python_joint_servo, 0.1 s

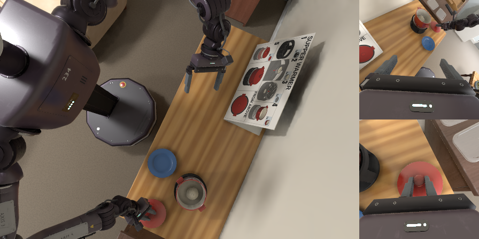R joints 69 66 -113 101 -14 -41 -61, 526 -350 42, 61 -17 -77, -26 -96 0, 27. L joints 41 76 -32 112 -66 25 -97, 470 221 312, 20 -70 -68, -74 -57 36, 110. Torso joints 805. Camera 480 19 1099, -4 8 -100, 89 46 0
right.servo_j([1.204, 1.144, -1.974, 1.760, -0.246, -0.712, -1.064])
right.gripper.move(0.027)
left.servo_j([0.717, 1.335, -0.563, 1.953, -1.157, 0.443, -1.692])
left.gripper.move(0.110)
torso.move(0.805)

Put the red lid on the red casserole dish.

right.servo_j([1.226, 1.171, -1.952, 1.798, -0.295, -0.715, -1.055])
right.gripper.move(0.017)
left.servo_j([0.716, 1.337, -0.562, 1.954, -1.155, 0.444, -1.691])
